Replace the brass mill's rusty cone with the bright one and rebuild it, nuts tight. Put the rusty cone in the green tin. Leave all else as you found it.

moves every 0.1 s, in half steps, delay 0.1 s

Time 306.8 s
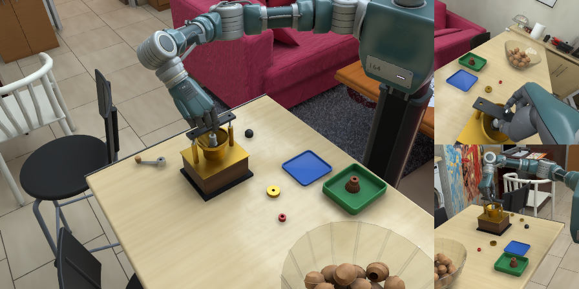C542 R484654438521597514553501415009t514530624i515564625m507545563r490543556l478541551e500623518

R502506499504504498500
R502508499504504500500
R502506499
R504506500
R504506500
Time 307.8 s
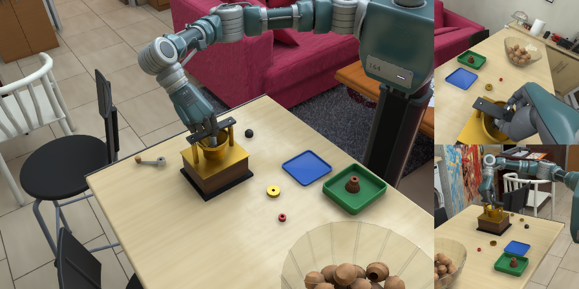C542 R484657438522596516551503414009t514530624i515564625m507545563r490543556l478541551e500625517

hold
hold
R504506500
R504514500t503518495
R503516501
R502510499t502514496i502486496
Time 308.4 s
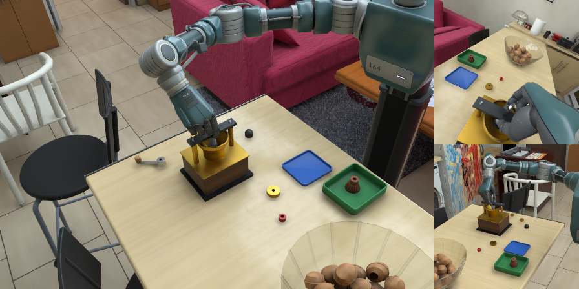C542 R484660438522596516551503414009t515530624i515563625m507545563r490543556l478541551e500625518

R502504499500500500500t501505499i501495499
Rt500499500i500501500
Ri500501500
Rt500498500i500502500
Ri500502500
Rt500494500i500505500m500499502r500499501l500499501
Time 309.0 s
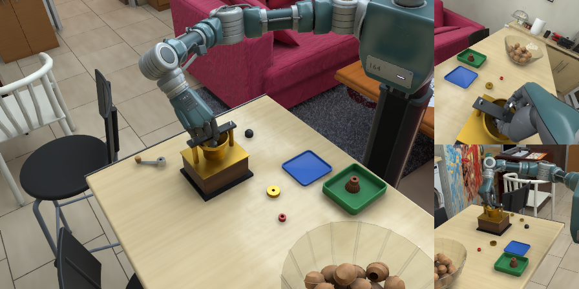C542 R484661438522596516551503414013t515528624i515566625m507545563r490543556l478541551e500626518

R504498500m500499505r500499502
Rm500498507r500498506l500499504
Ri500502500m499499507r500499504
Rm499500506l501499506
Rm500500502r500498503
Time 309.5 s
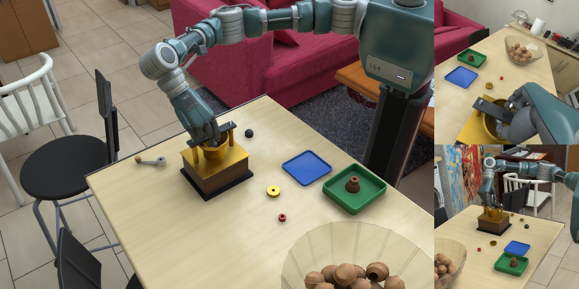C542 R484660438522596516551503414020t514522624i515571625m506543571r490541561l478540555e500626518

Rm500500502r500498504l501499504
Rl500500502
Rr500500502l500500501
R504498500m500501501r500501501
R504486500r500501501
R503470501
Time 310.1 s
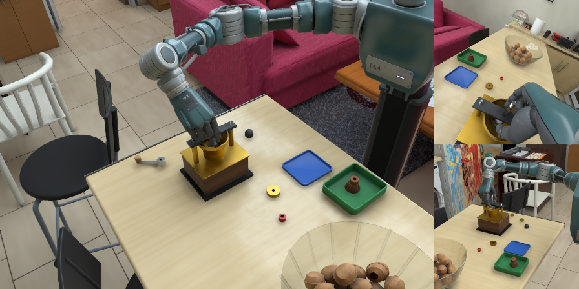C542 R484660438522596516551503414021t514522624i515572625m506543574r490539565l478539559e500626518

R502450499
R504436498
R504432500
R505436502t501499500e501470488
R506452513e502474504
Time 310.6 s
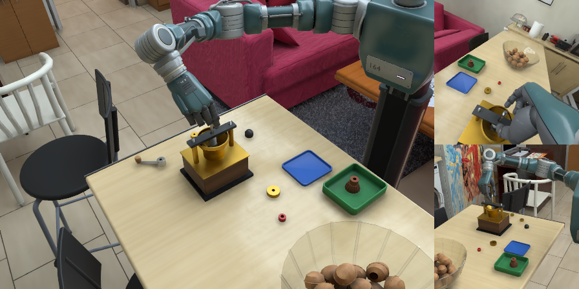C542 R484648439522596516551503414021t514522624i515572625m506544574r490540566l479539559e500621516

R508472532
R512496556497502503500
R516520574494504507500
R517540587493504510500
R518552589491504510500
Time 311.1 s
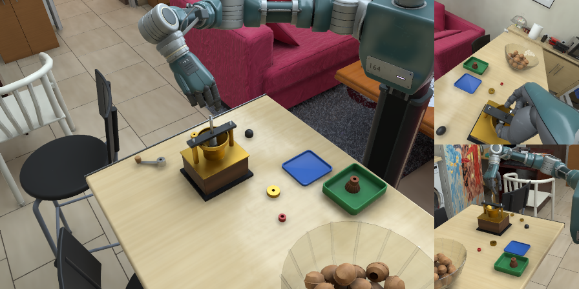C542 R486643449519597514550502413022t515521624i515572625m506544574r490540566l479539559e500620528

R519562586492506512500
R518570580492506512500
R516578574492506512500e544510594
R514584566491504510500
R513588558491504510500
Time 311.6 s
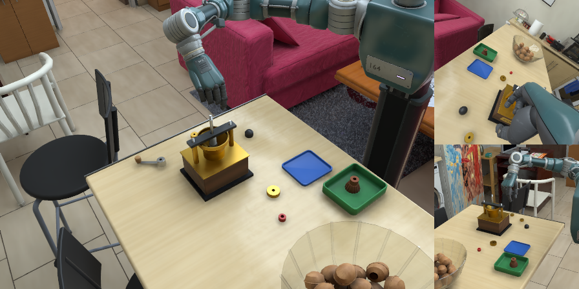C542 R489660471509599506546501411022t515521624i515572625m506544574r490540566l479539559e510626557

R511590545494504511500
R509582531495504509500
R506570519496504506500
R505554511
R504538505499502503500
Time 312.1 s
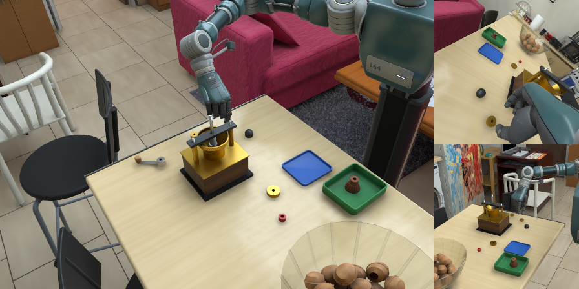C542 R491682481501600500542500409022t515521624i515572625m506544574r490540566l479539559e519627570

R503522501
R503512501
hold
R504500498
hold
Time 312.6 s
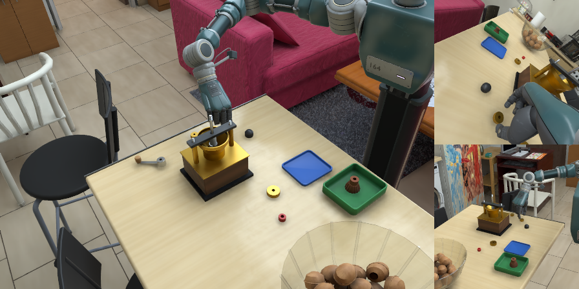C542 R491689482500600500542500409022t515521624i515572625m506544574r490540566l479539559e519628570

hold
R502512499
R502524499
R502530499
R503526501
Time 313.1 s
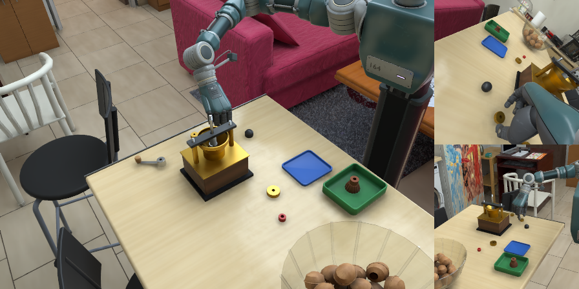C542 R491691482500600500542500409022t515521624i515572625m506544574r490540566l479539559e519628570

R504518500
R504510498
hold
hold
Rt500503500i500498500
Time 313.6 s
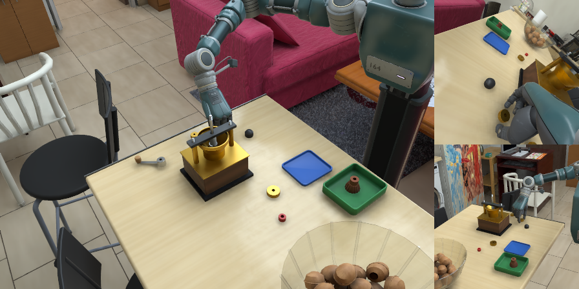C542 R491695482500600500542500409022t515521624i515572625m506544574r490540566l479539559e519629569

Rt500508500i500492500
Rt499512500i500489500
Rt500502500i500498500
Rt500507498i501493498m500500498r500500499l500500499
Rt501510497i502489497m500500497r500500497l501500497
Rt501511497m500500497
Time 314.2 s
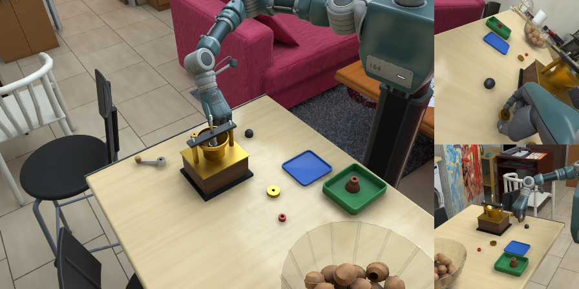C542 R491695482500600500542500409011t515529624i515566625m506544574r490540565l478539559e519629569

Rm500500497r500500497l501501497
Rm500500497r500500497l501500498
Rm500500497l500500498
Rm500500497r500500497l500500498
R503498501
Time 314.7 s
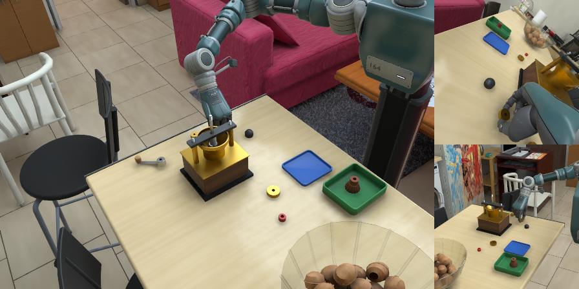C542 R491695482500600500542500409009t515530624i516564625m506544569r490540561l479539555e519629569

R503486501m500500497r500501497l500501498
R502470499
R502444495500498500500i501490497m500500497l500501498
R500422491500494500500r499501499
R497406484500492500500
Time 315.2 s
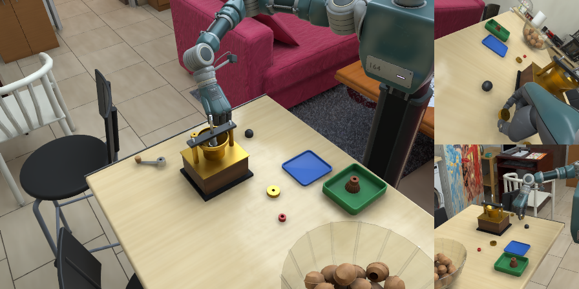C542 R491689482500600500542500409009t515530624i516564625m507544565r491541557l479541552e519628570

R494398476500490500500m500501499r499501499l500501499e481490478
R490398467500486500500e469488461
R488400457500486500500
R484408446500486500500r500502499
R482414436500486500500
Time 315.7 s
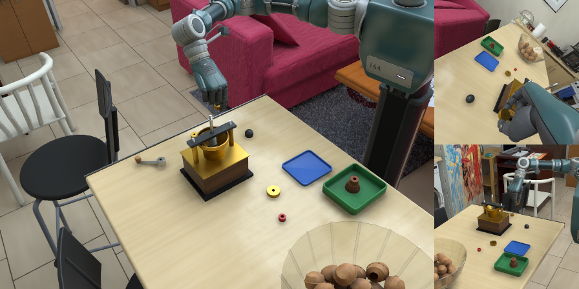C542 R488664475500600500551500414010t515530624i516564625m507545563r490542556l478542551e513625562

R478422427500486500500
R476430421501488502500
R473444416501488502500
R473456409500486500500e472474383
R470472404500486500500e481476379
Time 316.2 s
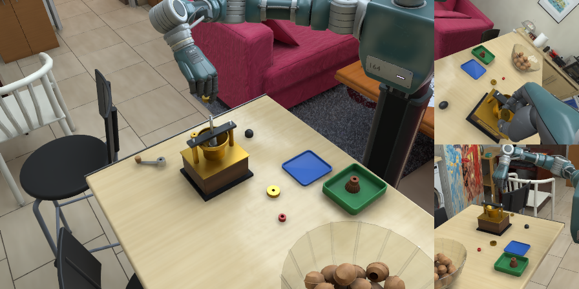C542 R481645455500600500561500421010t515530624i516564625m507545563r490543555l478542551e502622538

R471488406501488502500e490480380
R476510421501492502500e497488401
R482526440499494503500e502502427
R491534465e503514457
R497534484e499512478
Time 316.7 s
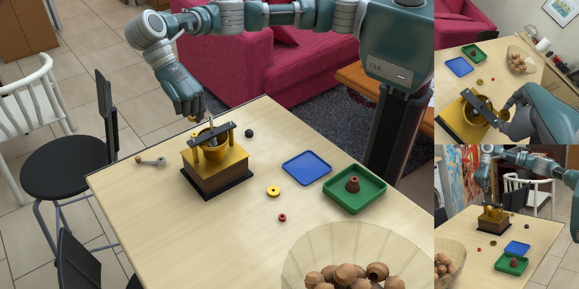C542 R473644433500600500569500427010t515530624i516564625m507545563r490543555l478542551e500618510

R500520496500500500500e500506489
R504510500
R504506500
hold
hold
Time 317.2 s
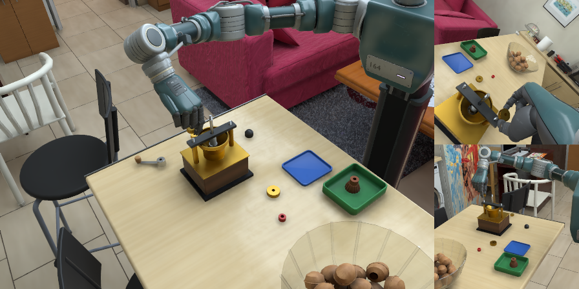C542 R472649431500600500569500428010t515530624i516564625m507545563r490543555l478542551e500620509

hold
R504500500
R504504500
R503508501
R503508501
R503508501
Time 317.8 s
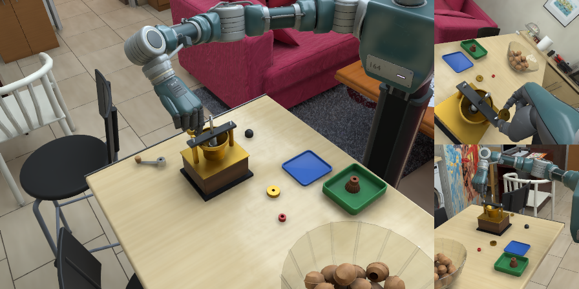C542 R472650431500600500569500428010t515530624i516564625m507545563r490543555l478542551e500620509

R504508500
R504508500
R503506501
R503508501
R503508501
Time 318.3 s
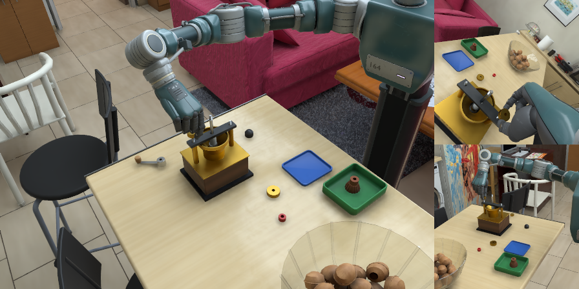C542 R472653431500600500569500428010t515530624i516564625m507545563r490543555l478542551e500622509

R504508500
R504508500
R504508500
R504508500
R504508500
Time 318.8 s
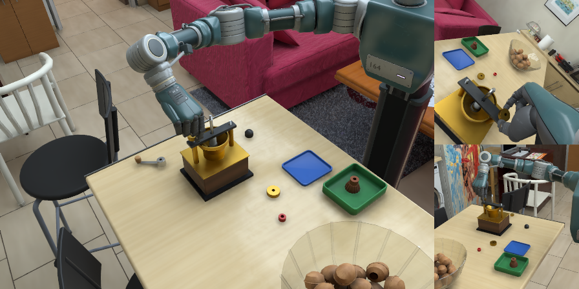C542 R472655431500600500569500428010t515530624i516564625m507545563r490543555l478542551e500623509

R503508501
R503504501
R504498500
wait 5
Rt501510498i501490497
R504498500500510500500t502515496i502485495
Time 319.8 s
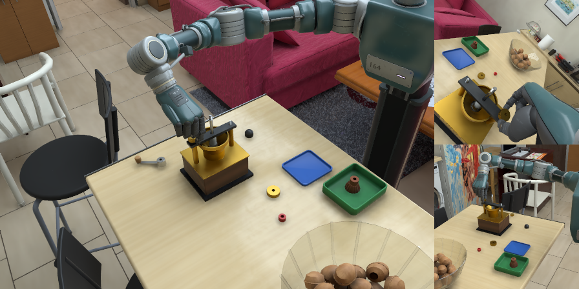C542 R472656431500600500569500428010t515530624i515564625m507545563r490543555l478542551e500624510

R504498500500526500500
R504500498501554502500t502517495i502485495
R502500499501582502500
R503500501501598502500e505492585
R503500501500600500500
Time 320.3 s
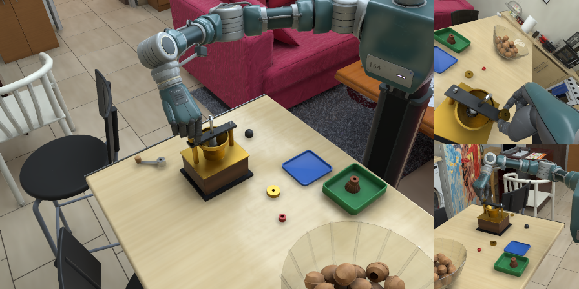C542 R472656431500600501538501408009t515530624i515563625m507545563r490543555l478542551e500625520

R503500501498598501500
R503500501500594500500
R503500501500594500500
R502500499501600502500
R502500499501606502500e493506459
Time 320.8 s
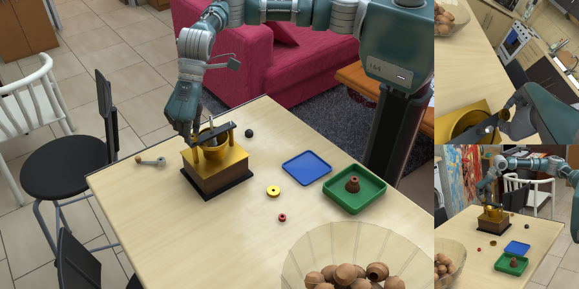C542 R473656431501600500454500411009t515531624i515564625m507545563r490543555l478542551e501620532

R502500499501608502500
R502500499500608500500e493496424
R502500499501606502500e496480418
R503500501501596502500t501510497i502489497
R503498501503572501500t500503499i500498499
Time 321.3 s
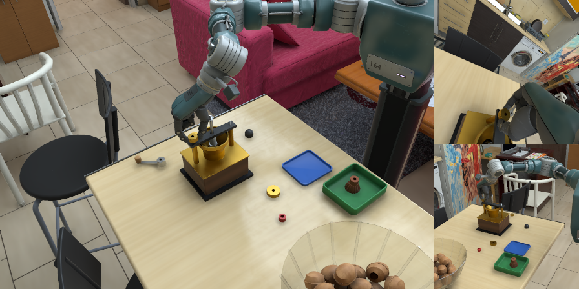C542 R473656431500600499401500487009t515531624i515564625m507545563r490543555l478542551e500619517

R503498501502542499500t500499500i500501500
R504498500500502500500t500499500i500502500
R503496501500466500500t501499500i500502500e499492531
R503496501500432500500t501498500i500502500
R503496501500408500500t500494500i500505500m500499503r500499502l500499501
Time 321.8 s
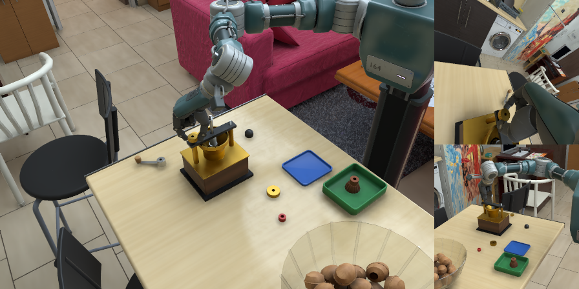C542 R473656431500600500401500510013t516528624i515566625m507545563r490543555l478542551e500617511

R503498501499396498500t499494500m500499507r500498506l501497503
R504498498499394498500m500498507r500499504l500499504e506514572
R503498497497396499500m500500506r500497504l500499503
R504498498497398499500i500501500m500500504r500499505l501499505
R502500499497400499500m500500503
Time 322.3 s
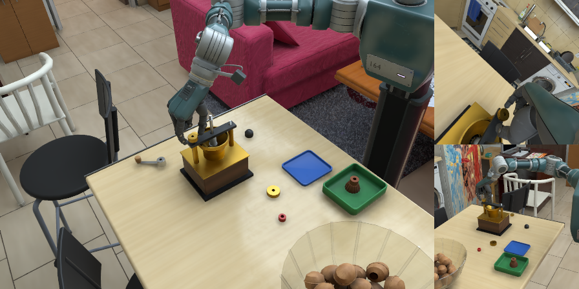C542 R473656431501600501429501429021t515522624i515571625m507543571r490541560l478540554e501620529

R502498499497400499500t500502500i500500501m500500502r500500504l501500504
R504498498497402499500t500503500i500499500r500500502
R504498498497402499500t500501500i500501500e494510457
R504500498497402499500t500504500i500495500
R504498498498400501500t500504500i500490500
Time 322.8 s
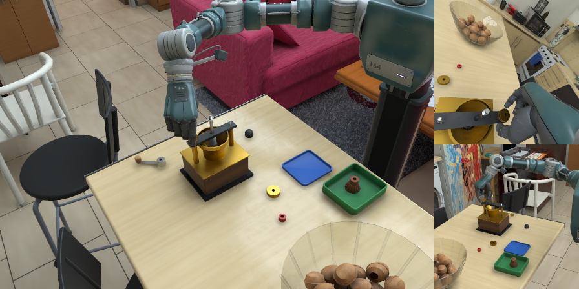C542 R473656431500600501511501401019t515524624i515572625m507543574r490540566l479539559e500624526

R505498498498416501500t500504500
R506502499498440501500t500504500i500495500
R505502502500478500500t499500500i500499500
R503500501502514499500t500507498i501493498m500500499r500500499l500500499
R503500501503552501500t501513497i502487496m500500497r500500497l500500497e500500550
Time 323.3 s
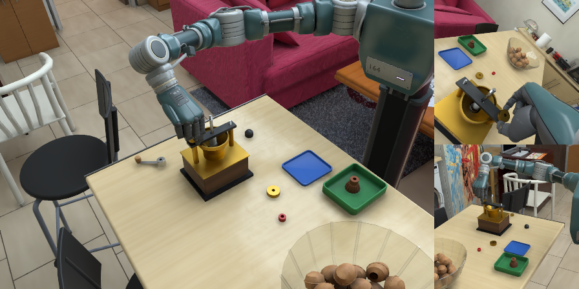C542 R473656431500600500566500425012t515527625i515564626m507543574r490540566l479539560e500625511

R501500502501582502500t502516495i503484494
R502500504499596503500m500500497r500500497l501500497
R503500501501600502500t503516495i503483494m500500497r500500497l501501498
R503500501500600500500t503515496m500500497l501501498e506478552
R503500501500598500500m500500497r500500497l500500498
